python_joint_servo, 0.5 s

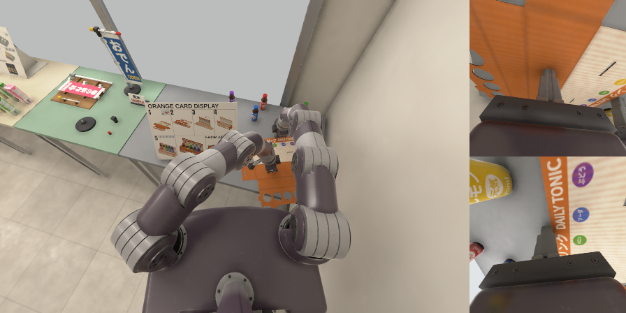R joints 9 84 6 48 5 30 -108, 625 -267 14, 21 2 -98, -97 -7 -21, 0. L joints -44 66 34 46 37 23 -75, 411 -216 18, 3 -34 -94, 100 7 0, 0. Torso joints 827. Base. Camera 9 -4 866, 50 -2 -87, -4 -100 0
right.servo_j([0.154, 1.470, 0.101, 0.842, 0.095, 0.521, -1.876])
right.gripper.move(0.000)
left.servo_j([-0.761, 1.150, 0.592, 0.810, 0.642, 0.393, -1.314])
left.gripper.move(0.000)
torso.move(0.827)
base.move(0.000, 0.000, 0.000)

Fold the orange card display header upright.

right.servo_j([0.156, 1.412, 0.123, 0.895, 0.098, 0.510, -1.882])
left.servo_j([-0.761, 1.172, 0.584, 0.797, 0.638, 0.393, -1.311])
